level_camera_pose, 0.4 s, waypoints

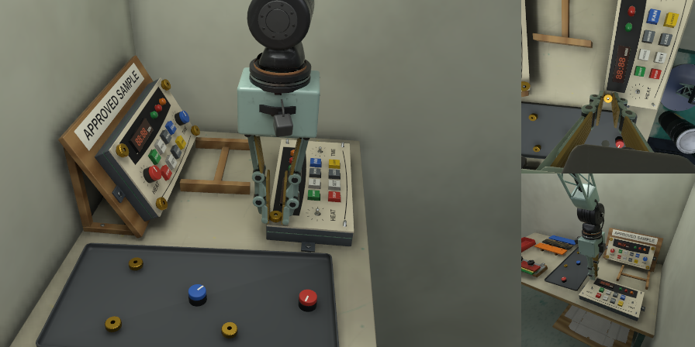R 29 542 705, 0 100 0, 100 0 -9, 21. Base. Camera 604, 0 56 83, 100 0 0
R507635426500600500600500491021 B500500500

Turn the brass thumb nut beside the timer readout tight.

R507636426500600500600500491034
